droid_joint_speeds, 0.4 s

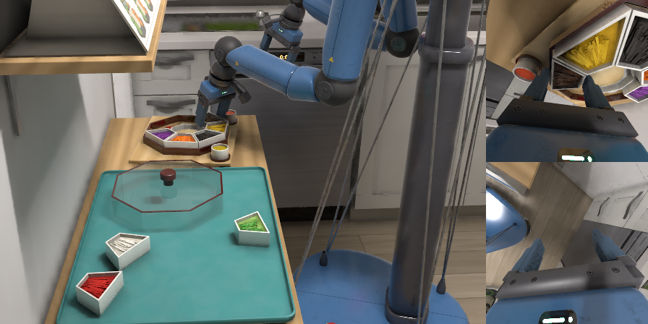R joints 12 -22 136 0 -93 108, 359 -275 916, 35 -8 -93, 81 -48 34, 94. L joints -25 1 99 4 -79 -10, 476 17 831, 30 -21 -93, 56 83 0, 65. Torso joints 716. Base. Camera -9 1533 1479, 22 -87 -44, -97 -25 0

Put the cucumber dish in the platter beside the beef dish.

[-0.01, 0.00, 0.01, 0.00, 0.00, 0.01, 0.00, 0.25, -0.13, 0.48, 0.06, -0.45, -0.35, 0.20, 0.000, 0.000, 0.000, 0.000]
